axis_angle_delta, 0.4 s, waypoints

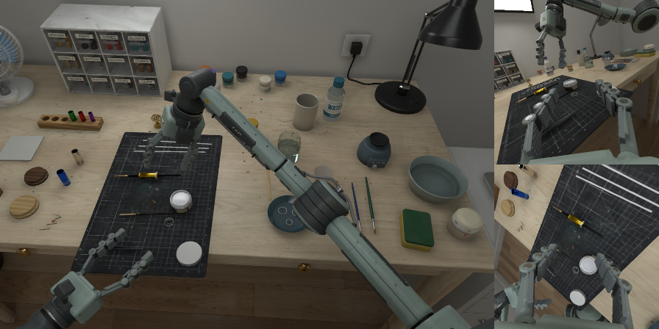R 784 -158 115, 23 32 -92, -39 -83 -39, 78. L 666 15 68, 17 -98 0, -98 -17 0, 76. Camera 234 84 755, 49 -45 -75, -67 -74 1

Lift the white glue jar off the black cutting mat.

right position: -6.4 0.7 -1.9; rotation: -0.73 0.38 0.57 27.9
left position: 0.0 0.0 0.0
